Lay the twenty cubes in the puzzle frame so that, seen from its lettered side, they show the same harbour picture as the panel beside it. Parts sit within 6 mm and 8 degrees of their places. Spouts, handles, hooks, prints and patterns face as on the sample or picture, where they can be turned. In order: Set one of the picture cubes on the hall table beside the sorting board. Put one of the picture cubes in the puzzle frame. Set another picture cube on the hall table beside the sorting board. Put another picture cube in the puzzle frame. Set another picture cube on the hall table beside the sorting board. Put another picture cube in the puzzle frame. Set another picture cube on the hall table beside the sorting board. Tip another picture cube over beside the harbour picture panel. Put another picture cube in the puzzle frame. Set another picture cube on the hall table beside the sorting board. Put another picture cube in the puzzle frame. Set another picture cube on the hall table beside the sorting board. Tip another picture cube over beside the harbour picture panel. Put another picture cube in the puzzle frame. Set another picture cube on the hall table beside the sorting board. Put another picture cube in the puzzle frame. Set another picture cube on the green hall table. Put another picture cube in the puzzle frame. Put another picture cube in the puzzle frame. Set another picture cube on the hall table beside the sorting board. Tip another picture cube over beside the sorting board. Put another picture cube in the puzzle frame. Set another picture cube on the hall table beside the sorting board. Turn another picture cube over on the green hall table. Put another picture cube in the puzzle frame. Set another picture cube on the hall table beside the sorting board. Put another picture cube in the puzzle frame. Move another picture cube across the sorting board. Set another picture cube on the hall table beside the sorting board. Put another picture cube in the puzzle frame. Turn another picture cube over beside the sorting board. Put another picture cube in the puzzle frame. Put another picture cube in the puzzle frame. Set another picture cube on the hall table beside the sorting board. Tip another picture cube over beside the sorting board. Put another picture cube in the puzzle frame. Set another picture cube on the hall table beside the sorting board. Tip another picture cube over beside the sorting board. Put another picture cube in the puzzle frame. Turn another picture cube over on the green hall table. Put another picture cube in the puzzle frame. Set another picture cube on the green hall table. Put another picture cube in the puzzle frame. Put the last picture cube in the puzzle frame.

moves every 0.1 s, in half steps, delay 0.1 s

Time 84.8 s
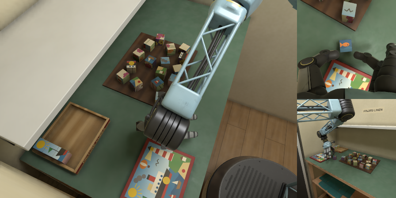C557 R512670332504592540600496497040t500467658i530619662m500530660r470619662e572557385

R500498510450566511500i500504496e601562569
R500500510460574513500r500502498e589558558
R500502508472578514500i500502498e576548542
R498498508481582512500r500501499e561534531
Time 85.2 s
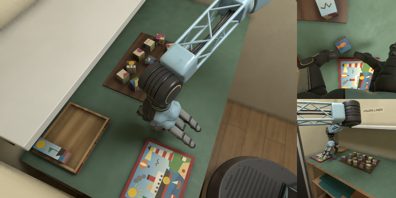C557 R512670333508600507588496453040t500467658i530623658m500531660r470624658e591567398

R501500506489582510500e544526521
R501502504494582507500
R500500502497582503500e522518509
R500498502500584502500
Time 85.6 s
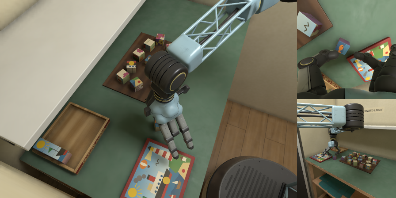C557 R512670333502600497548497412040t500467658i530625656m500531660r470624657e600573403

R501502502500584502500e513512505
R500502502500582500500e511516505
R500500502498582500500
R500498502500582500500e504508501
